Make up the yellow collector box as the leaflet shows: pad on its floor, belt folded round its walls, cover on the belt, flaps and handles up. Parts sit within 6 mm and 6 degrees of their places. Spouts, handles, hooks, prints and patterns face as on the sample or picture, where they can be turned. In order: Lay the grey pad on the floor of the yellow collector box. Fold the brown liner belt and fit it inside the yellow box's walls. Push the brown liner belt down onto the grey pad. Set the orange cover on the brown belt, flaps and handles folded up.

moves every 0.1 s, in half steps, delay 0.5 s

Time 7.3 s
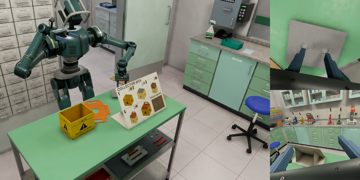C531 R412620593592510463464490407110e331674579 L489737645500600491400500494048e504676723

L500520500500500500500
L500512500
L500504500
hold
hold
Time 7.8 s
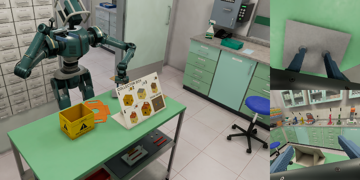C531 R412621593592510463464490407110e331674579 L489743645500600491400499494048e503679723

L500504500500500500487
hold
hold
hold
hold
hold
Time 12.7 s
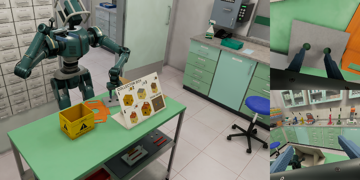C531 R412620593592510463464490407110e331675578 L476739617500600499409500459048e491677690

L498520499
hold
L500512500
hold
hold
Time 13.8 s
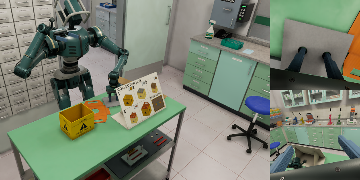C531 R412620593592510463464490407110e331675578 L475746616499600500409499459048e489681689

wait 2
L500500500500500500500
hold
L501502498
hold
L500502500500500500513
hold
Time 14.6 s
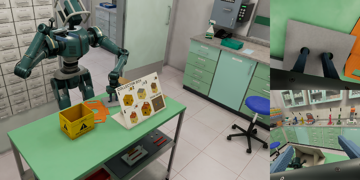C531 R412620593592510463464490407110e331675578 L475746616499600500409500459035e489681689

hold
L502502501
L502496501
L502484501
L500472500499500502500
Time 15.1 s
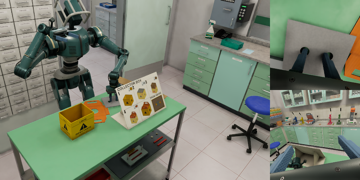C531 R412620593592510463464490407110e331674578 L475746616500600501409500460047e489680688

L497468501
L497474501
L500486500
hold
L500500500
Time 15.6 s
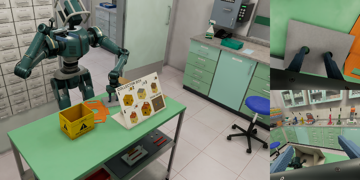C531 R412621593592510463464490407110e331675578 L476744616500600501409500460048e489680689

hold
L498504499
L497516497
L495528496500502500500
L497530497
L498526499
L498522499
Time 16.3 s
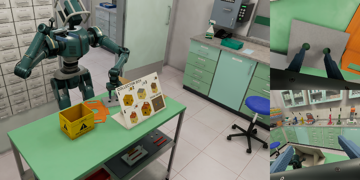C531 R412620593592510463464490407110e331674578 L475740616499600501409499460048e490677689

L498516499
L500510500
hold
hold
L500500500500500500487
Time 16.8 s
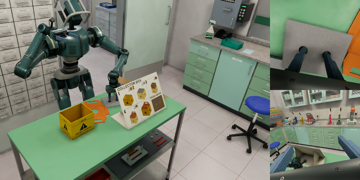C531 R412620593592510463464490407110e331674578 L474746615499600501408499460048e488681688

hold
hold
hold
hold
hold
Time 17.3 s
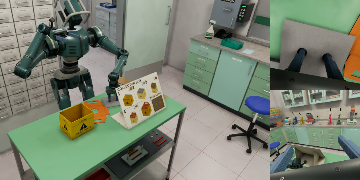C531 R412620593592510463464490407110e331674578 L474748615499600501408499460046e488681688

L499478497
L496450492500498500500
L490420481496492499500
L482400472495488496500
L480386467495486496500
L480382467495486496500
L483386470493484495500
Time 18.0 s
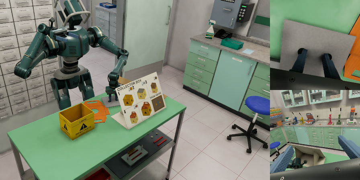C531 R412621593592510463464490407110e331675578 L474745615499600501408499460037e488679688

L482394472492486497500
L488422470494488498500
L491456471496490499500
L496482482498494499500
hold
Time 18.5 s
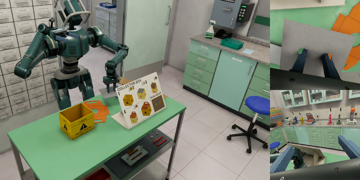C531 R412621593592510463464490407110e331675578 L471720608502600497413500451037e487668683

hold
hold
hold
B500498500
B500495501
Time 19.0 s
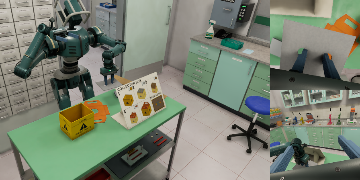C531 R412621593592510463464490407110e331675578 L468702601504600493418499443037e482658678

B501492502
B501488503
B501485504
B501482505
B501479505
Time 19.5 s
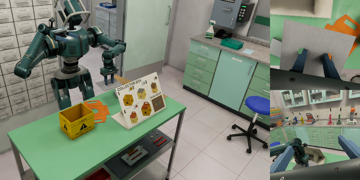C531 R412620592592510463464490407110e331674578 L467702601504600493418499443037e482658677

B502476505
B502473506
B502470507
B502468508
B502466508
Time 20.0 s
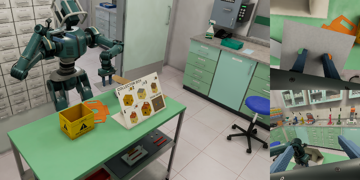C531 R408620587593510464465490407110e327674571 L463702596504600493419499441037e477658673

B503465509
B503463509
B503462509
B503461509
B503460510
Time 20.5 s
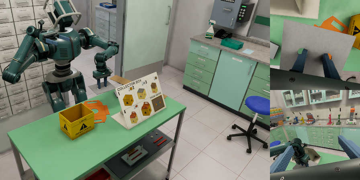C531 R400620575594510467468490406110e320674557 L455702586505600493421499439037e467658663

B503460510
B502460509
B502461509
B503461509
B503462509
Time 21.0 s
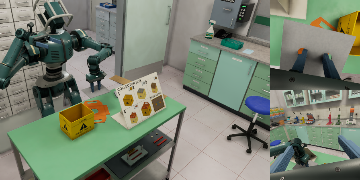C531 R391620560595510470471490405110e312674540 L446702573505600493423499437037e455658650

B503463509
B502465509
B502466508
B502469507
B502471507
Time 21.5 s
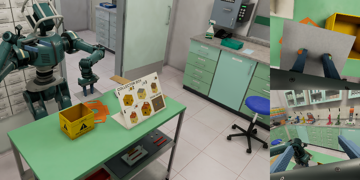C531 R383620547596510473474490404110e305674526 L437702561505600493425499434037e445658640

B502473507
B502476506
B502480505
B501483504
B501485503
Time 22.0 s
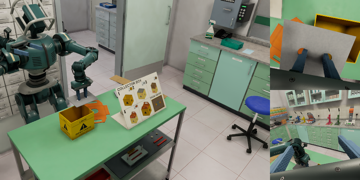C531 R375621532597510476477490403110e297675507 L429702548505600493427499432037e433658626

B501488503
B500492502
hold
hold
hold
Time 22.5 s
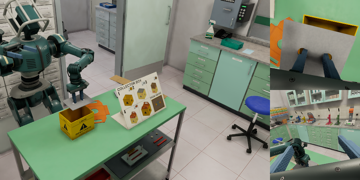C531 R371621524597510478479490403110e294675497 L425702541505600493428499431037e427658619

hold
hold
hold
hold
L505520491501498498500
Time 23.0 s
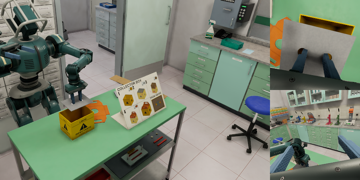C531 R370620523597510478479490403110e293675496 L424702540505600493428499430037e426658618

L510540484501494498500
L508550484
L506546489
L503530497
hold
hold
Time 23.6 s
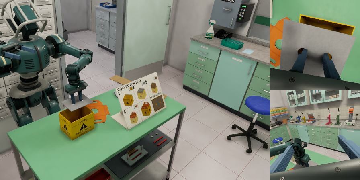C531 R370620523597510478479490403110e293675496 L425705539506600494429500429037e425660616

hold
L497500486501498496500
L494504475503498492500
L491508473503500492500
L494510483502500494500
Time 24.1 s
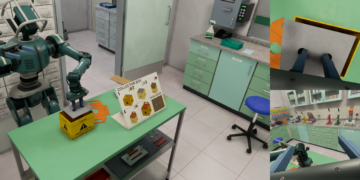C531 R370620523597510478479490403110e293674495 L426713537506600494430500428037e424663615

L495510492
L492510497
L494510500499500504500
L496510501497500508500
L502512501497500508500
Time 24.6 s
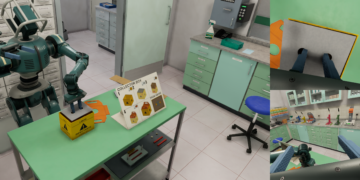C531 R370621522597510478479490403110e293674495 L425714533510599496431504428037e420663611

L504514499
L503508499501500503500
L500502500
hold
hold
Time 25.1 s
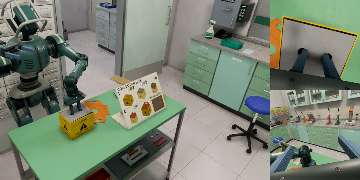C531 R370620523597510478479490403110e293675495 L423717532507600495431501428037e420665610

L500520500
L500542500
L500564500
L500574500
L500582500
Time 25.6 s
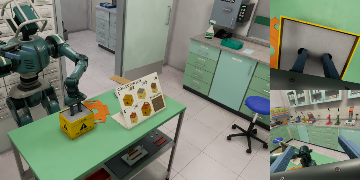C531 R370620523597510478479490403110e293675495 L424718532506600495431501428037e419665610

L498580499
L500568500
L500552500
L500536500
L500524500
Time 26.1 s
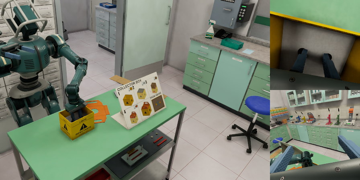C531 R370621523597510478479490403110e293675495 L424733532506600495431501428037e418671610

L500512500
hold
hold
hold
L500502500500500500509
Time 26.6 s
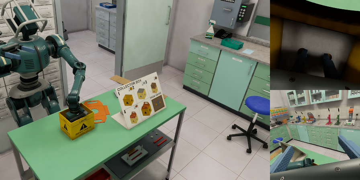C531 R370620523597510478479490403110e293674495 L424748532506600495431501428037e415679609

hold
hold
hold
L502496501
L502482501
L500458500
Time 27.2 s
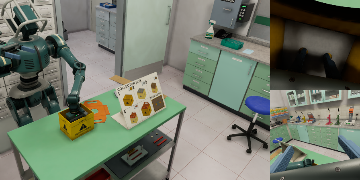C531 R370620523597510478479490403110e293675496 L424748532506600495431500428046e415680609

L498436499
L500416500
L500398500
L500388500
L500388500
L500404500
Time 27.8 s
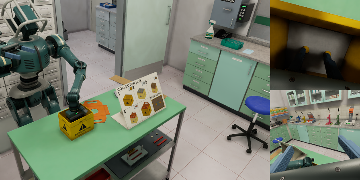C531 R370620523597510478479490403110e293675495 L424740532506600495431501428046e417676609

L498428499
L498456499
L500480500
hold
hold
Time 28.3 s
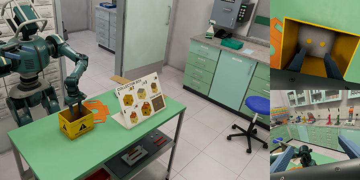C531 R370620523597510478479490403110e293675495 L424713532506600495431501428046e420662610

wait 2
L515500518499498497540
L533498538497498497540
L554498562495498496540
L567498578495500496540
L576500589492500497540
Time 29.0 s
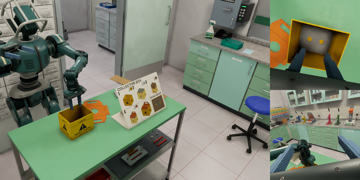C531 R370620523597510478479490403110e293675495 L424707532506600495431501428046e419659610

L577500592492500497540
L579504597492498497540
L579506597492498497540
L579510597492500497536
L576512596492500497500
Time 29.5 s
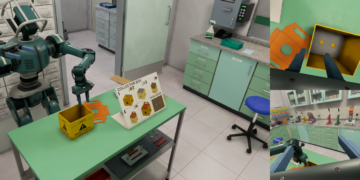C531 R370620523597510478479490403110e293675496 L436706547510599491431501427052e430660623

L576514596492498497500
L576518596491498497500
L573522597491498497500
L572524599491498497500
L571524598491498495500
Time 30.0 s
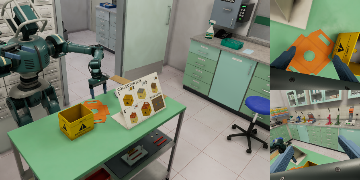C531 R370621523597510478479490403110e293675496 L458708575513598483432496427101e441663658

L571526598492498493500
L571528598492498493500
L569532602492496493500
L565532601493496491500
L565532602493496489500
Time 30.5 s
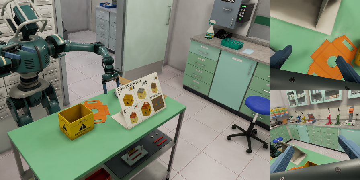C531 R370621523597510478479490403110e293675496 L476713598517595475433493426110e440666679

L565532602493496489500
L563532602491494488500
L562532604492494486500
L560532605493494485500
L558532604494494483500
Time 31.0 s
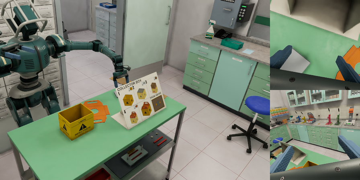C531 R370620523597510478479490403110e293675496 L494721625525592469434492425110e433669698

L557532606494492483500
L554530603494492483500
L548530596494492483500
L533530572497494486500
L520528544499496491500
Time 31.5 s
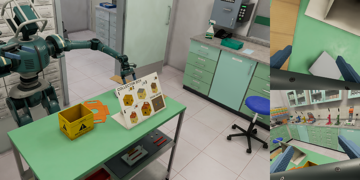C531 R370620523597510478479490403110e293675496 L510729653537586464438495422110e427670709

L510518519
L502508505499500497500
L500500500
hold
L500502500
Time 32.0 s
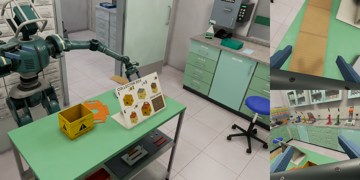C531 R370620523597510478479490403110e293675496 L523738677552577463443500418110e424673712

L500516500
L500530500
L500532500
L500528500
L500526500
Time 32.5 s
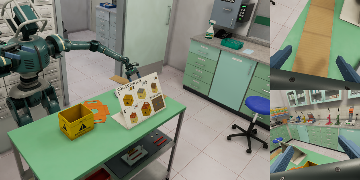C531 R370620523597510478479490403110e293675496 L523739678553576463443500418110e424674712

L500522500
L500514500
hold
hold
L500506500502500501486
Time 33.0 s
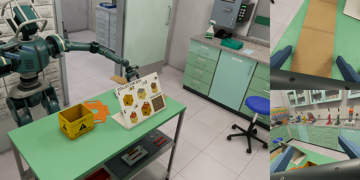C531 R370621523597510478479490403110e293675495 L523746678553577463443500418110e425677710

hold
L500506500
hold
hold
hold
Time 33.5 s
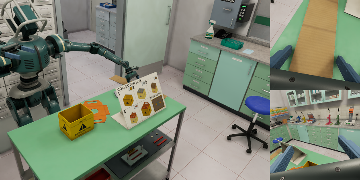C531 R370620523597510478479490403110e293675496 L523747678553576463443499418110e425678709

R507506498498500506460 L502480501500500500500e500480506
R512514496494498511460 L504452501498498499500
R518520492491496514460 L512416502495496496500
R521526489489496517460 L517396500491496495500
R526530488490496522463 L527382497488498491500
R528534487489494524500 L532380493487498489500
R529536485487492525500 L534378483487500484500
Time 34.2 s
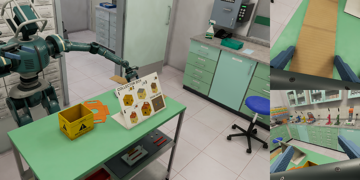C531 R371621522597511478479489403105e293674495 L523746678552576463443499418099e425677709

R527536484487490525500 L533378474487504483500
R529538485486490527500 L525380460490508479500
R529542485488488527500 L517386449496514475500
R528542482488488527500 L501396432502522471500
R527542480486488527500 L486404416510528467500
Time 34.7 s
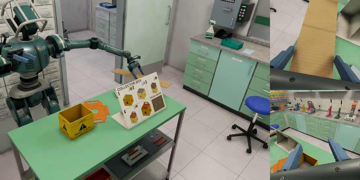C531 R378629519594528481488476404055e295673495 L529716678559568458445496417099e423668714

R526542482486488527500 L471418404515534465500
R525540484489488526500 L458434399519536464500
R523536485489488524500 L446446397523538461500
R518532485490488522500 L440456397524538462500
R516532485491490520500 L433468399526540463500
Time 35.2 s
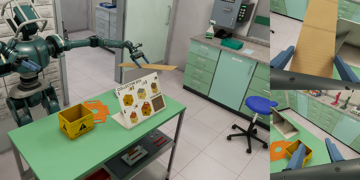C531 R385640515586548486505463407050e300671495 L533686664566553447434507425099e425664713

R516530485491490518500 L427474397526540463500
R514526486492490516500 L424478400524538462500e507496494
R513524488492490516500 L421480401524538462500e508494490
R512524490493490514500 L419486402524538462500
R512522490495490515500 L416490403523536461500
